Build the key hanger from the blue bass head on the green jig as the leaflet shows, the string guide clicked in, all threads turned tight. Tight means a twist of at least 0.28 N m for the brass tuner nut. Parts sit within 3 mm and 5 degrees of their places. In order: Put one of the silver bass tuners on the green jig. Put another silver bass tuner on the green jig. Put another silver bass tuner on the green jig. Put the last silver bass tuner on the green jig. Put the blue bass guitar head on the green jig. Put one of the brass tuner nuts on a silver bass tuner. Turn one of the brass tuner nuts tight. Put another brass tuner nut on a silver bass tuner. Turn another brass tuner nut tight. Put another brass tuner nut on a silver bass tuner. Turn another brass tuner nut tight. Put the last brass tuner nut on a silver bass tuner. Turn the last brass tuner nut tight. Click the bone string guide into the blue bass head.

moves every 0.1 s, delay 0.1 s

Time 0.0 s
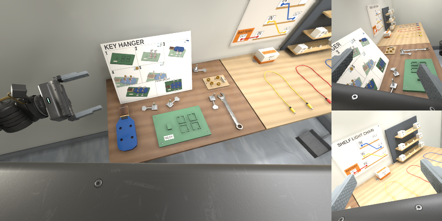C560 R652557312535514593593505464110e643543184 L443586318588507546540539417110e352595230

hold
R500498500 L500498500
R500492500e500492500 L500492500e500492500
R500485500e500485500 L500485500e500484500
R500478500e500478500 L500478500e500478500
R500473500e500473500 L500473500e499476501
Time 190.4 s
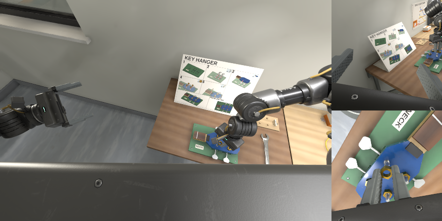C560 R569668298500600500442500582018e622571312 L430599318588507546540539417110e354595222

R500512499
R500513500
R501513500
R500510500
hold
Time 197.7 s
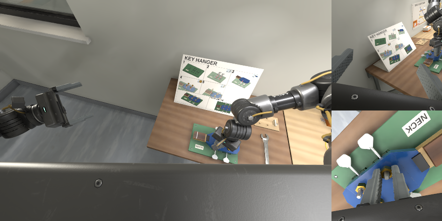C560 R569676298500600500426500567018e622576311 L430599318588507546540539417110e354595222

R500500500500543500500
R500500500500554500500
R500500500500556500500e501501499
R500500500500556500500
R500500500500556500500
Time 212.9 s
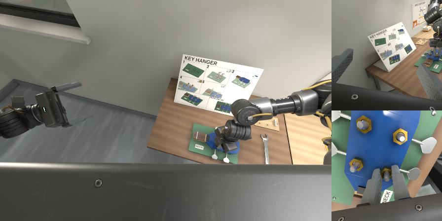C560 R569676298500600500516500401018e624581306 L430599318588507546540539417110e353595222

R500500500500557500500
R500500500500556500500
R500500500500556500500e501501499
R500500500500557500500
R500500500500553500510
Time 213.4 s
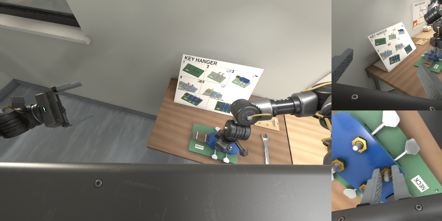C560 R569676298500600500425500434018e624583305 L430599318588507546540539417110e353595222

R500500500500534500509
hold
hold
hold
hold
R500500500500478500500
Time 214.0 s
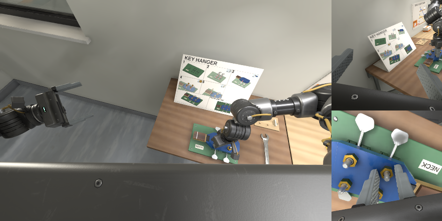C560 R569676298500600500405500469027e625583305 L430599318588507546540539417110e353595222

R500500500500455500500e499497503
R500499500500444501500
R500499500500444500500
R500500500500444500500e498496503
R500500500500443500500
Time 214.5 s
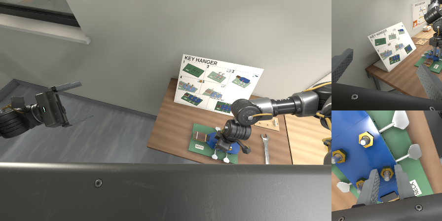C560 R569676298500600500456500410027e625582305 L430599318588507546540539417110e353595222

R500500500500443500500
R500500500500443500500
R500500500500444500500e499497503
R500500500500444500500
R500500500500444500500
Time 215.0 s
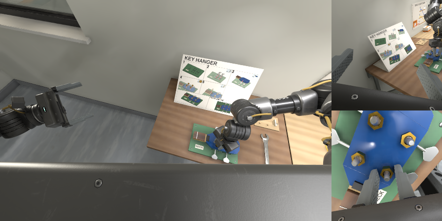C560 R569676298500600500553500415027e624581307 L430599318588507546540539417110e353595222

R500500499500444500500
R500500500500443500500e499496503
R500500500500443500500
R500500500500444500500
R500500500500444500500
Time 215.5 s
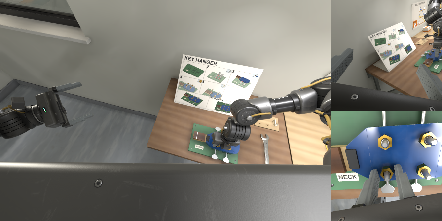C560 R569677298500600500600500499027e623580308 L430599318588507546540539417110e353595222

R500500500500444500500e499497503
R500500500500444500500
R500499500499443500500
R501499500499443500500e499496502
R501500500500444501500
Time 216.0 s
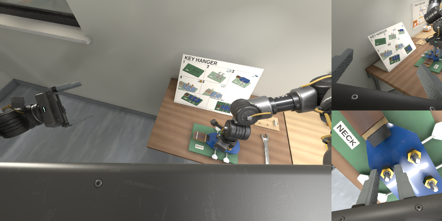C560 R569676298500600500554500584027e622579309 L430599318588507546540539417110e353595222

R500500500500445501500
R500500499500443500500e498497503
R500500500500443500500
R500500500500443500500
R500500500500447500500e498496503
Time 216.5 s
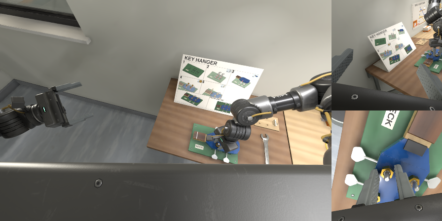C560 R569676298500600500467500595027e622577310 L430599318588507546540539417110e353595222

R500500500500466500500
hold
R500500500500498500500
R500500500500500500473
hold
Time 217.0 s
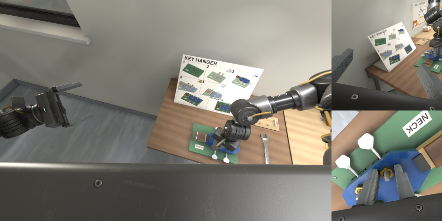C560 R569677298500600500426500567027e621576311 L430599318588507546540539417110e353595222

hold
hold
R500500500500504500500
R500500500500522500500
R500500500500541500500
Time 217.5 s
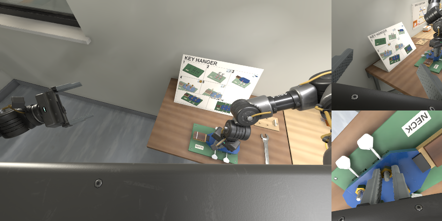C560 R569677298500600500429500570018e621576311 L430599318588507546540539417110e353595222

R500500500500552500500
R500500500500554500500e501501499
R500500500500555500500
R500500500500555500500
R500500500500555500500
